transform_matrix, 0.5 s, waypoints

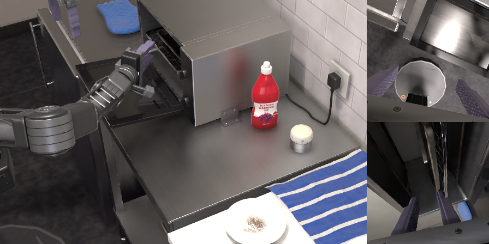R 640 -133 1031, 84 54 -10, -14 2 -99, 34. L 462 18 1123, 0 0 -100, 0 -100 0, 110. Camera -117 -1441 2030, 42 64 -65, 81 -59 -5
right matrix: 0.528 -0.137 0.838 0.640 -0.844 0.022 0.535 -0.133 -0.092 -0.990 -0.104 1.031; gripper: 0.034
left matrix: 1.000 0.000 -0.002 0.462 0.000 -1.000 0.001 0.018 -0.002 -0.001 -1.000 1.123; gripper: 0.110

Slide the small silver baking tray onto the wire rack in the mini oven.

right matrix: 0.531 -0.136 0.836 0.561 -0.842 0.023 0.539 -0.150 -0.093 -0.990 -0.102 1.043
left matrix: 1.000 0.000 0.000 0.462 0.000 -1.000 0.000 0.018 0.000 0.000 -1.000 1.123
